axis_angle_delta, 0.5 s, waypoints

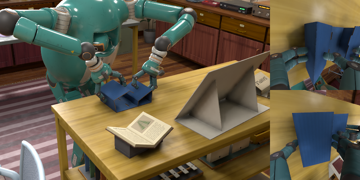R 391 -190 67, 11 51 -85, 21 83 52, 90, tips 0 -53 146, 12 53 147, -12 54 147. L 425 -55 34, -12 -50 -86, -22 -83 52, 35, tips 0 28 127, 12 -24 130, -12 -24 130. Base. Camera 1357 -1133 687, -61 68 -41, 74 67 1

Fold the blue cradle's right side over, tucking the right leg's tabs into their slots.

right position: -0.4 -1.9 1.2; rotation: 0.97 -0.24 -0.04 18.2; gripper: 9.2; thumb: 0.0 0.0 0.1; index: 0.0 0.1 0.0; middle: 0.0 0.1 0.0
left position: -0.1 0.0 -0.8; rotation: 0.98 0.19 -0.05 0.7; gripper: 1.9; thumb: 0.0 -0.4 0.1; index: 0.0 0.2 -0.1; middle: 0.0 0.2 0.0
base: 0.0 0.0 0.0
